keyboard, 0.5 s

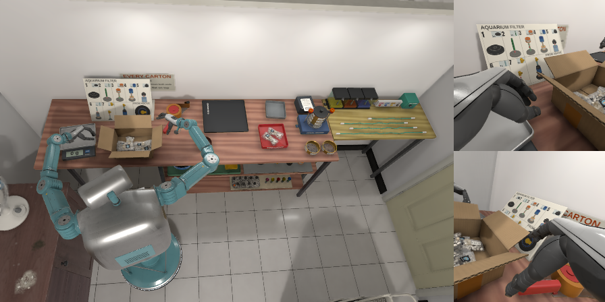R -263 1579 1054, -57 82 -4, -56 -35 75, 96, tips 15 -12 123, 21 106 124, 4 106 126. L -694 1615 966, 67 74 6, -5 12 -99, 13, tips 15 -33 125, 21 -61 126, 4 -61 125. Base. Camera 1734, 8 87 49, 100 -10 0

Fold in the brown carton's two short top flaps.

R> a39 r9 s8 i2 q1 l2 L> d47 r18 w4 x1
